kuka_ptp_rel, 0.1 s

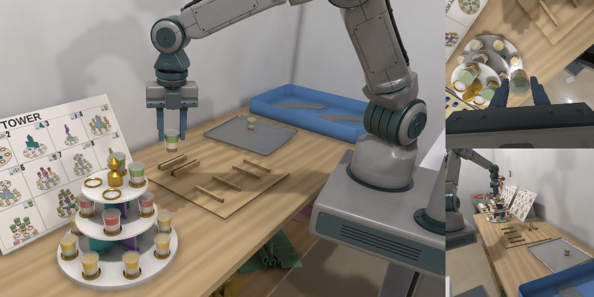R joints -62 33 -39 93 22 62 67, 499 295 276, 1 -1 -100, -77 -64 0, 37. Torso joints 579. Camera 30 962 630, 41 -81 -43, -88 -47 6

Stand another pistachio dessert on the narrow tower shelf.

PTP_REL {A1 -0.92, A2 2.39, A3 -0.79, A4 -4.49, A5 1.52, A6 2.75, A7 1.64}
GRIP(31.4)
